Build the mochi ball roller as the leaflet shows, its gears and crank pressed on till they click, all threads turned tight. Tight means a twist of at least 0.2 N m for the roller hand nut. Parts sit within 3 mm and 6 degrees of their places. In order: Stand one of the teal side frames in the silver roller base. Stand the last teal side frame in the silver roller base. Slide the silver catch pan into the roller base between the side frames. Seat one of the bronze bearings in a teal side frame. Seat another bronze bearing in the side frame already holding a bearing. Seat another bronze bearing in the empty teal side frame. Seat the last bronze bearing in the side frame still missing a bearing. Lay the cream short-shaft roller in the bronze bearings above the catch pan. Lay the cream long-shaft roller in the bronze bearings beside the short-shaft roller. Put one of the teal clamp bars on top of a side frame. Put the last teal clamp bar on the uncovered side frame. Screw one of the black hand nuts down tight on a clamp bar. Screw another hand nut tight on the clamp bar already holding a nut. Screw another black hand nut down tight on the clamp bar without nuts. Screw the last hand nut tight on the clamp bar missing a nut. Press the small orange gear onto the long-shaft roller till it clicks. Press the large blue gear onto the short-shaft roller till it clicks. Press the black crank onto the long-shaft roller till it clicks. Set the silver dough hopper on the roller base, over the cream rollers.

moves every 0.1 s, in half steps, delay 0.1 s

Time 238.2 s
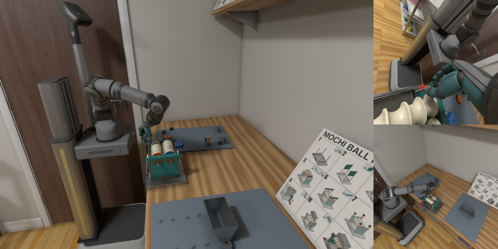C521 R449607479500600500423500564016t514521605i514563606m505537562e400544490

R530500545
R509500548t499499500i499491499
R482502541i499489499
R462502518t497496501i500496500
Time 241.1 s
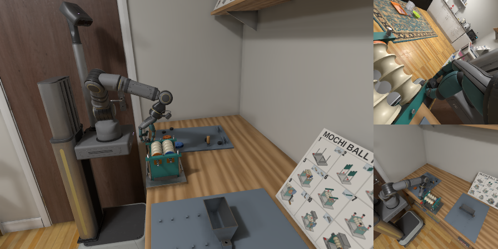C521 R449607483500600500409500459016t513520604i513560605m505537562e397536497

R500498500500470500500
R502498499500484500500
hold
hold
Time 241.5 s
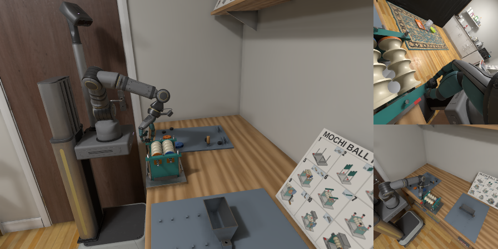C521 R449607483500600500418500443016t513520604i513560605m505537562e395535498

R501500502
hold
Rt500502500i500497500
Rt500505500i500495500
Ri500495500
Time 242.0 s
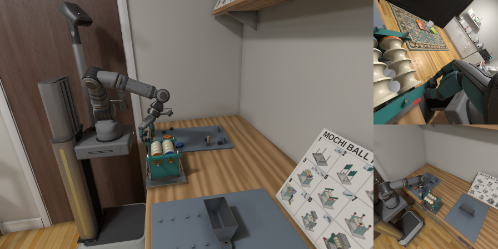C521 R449607483500600500418500443014t513521604i513558605m505537562e395535498

Rt500504500i500500499
Rt500506498i501492498
Rt502521493i504477492m500500498
Rt504533484i506465483m500500497
Rt505536481i507463479
Rt505536480m500500497
